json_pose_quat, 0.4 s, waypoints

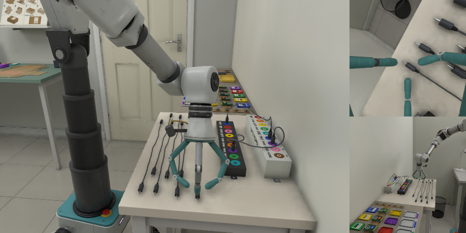R 538 -320 3, 5 -35 -93, -15 92 -36, 47, tips 0 -30 167, 26 15 167, -26 15 168. Base. Camera 611 -817 426, -24 90 -38, 97 25 0
{"arm": {"position": [0.538, -0.320, 0.003], "rotation": [0.013, -0.077, 0.980, -0.182], "gripper": 0.047, "thumb": [0.000, -0.030, 0.167], "index": [0.026, 0.015, 0.167], "middle": [-0.026, 0.015, 0.168]}, "base": [0.000, 0.000, 0.000]}

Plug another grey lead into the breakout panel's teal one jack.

{"arm": {"position": [0.539, -0.318, -0.006], "rotation": [0.019, -0.082, 0.980, -0.182], "gripper": 0.038, "thumb": [0.000, -0.025, 0.167], "index": [0.022, 0.013, 0.167], "middle": [-0.022, 0.012, 0.168]}}
